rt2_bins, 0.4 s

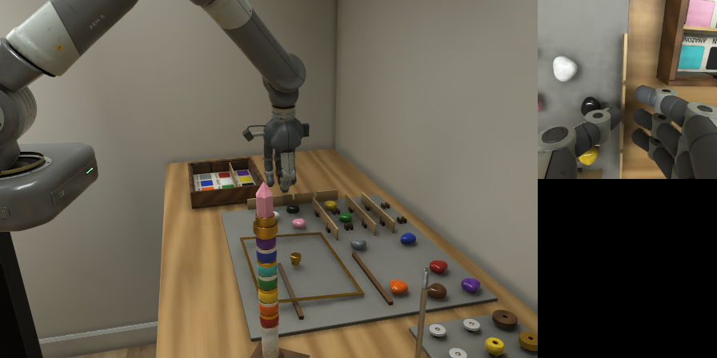R 560 339 79, -3 11 -99, -21 97 11, 13, tips 0 -19 176, 30 17 178, 0 17 178, -30 17 178. Base. Camera 555 -752 486, -3 94 -35, 100 2 -3

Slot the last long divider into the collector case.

0 157 134 101 128 129 128 231 128 128 128 128 128 128 128 128 128 128 128 128 128 128 128
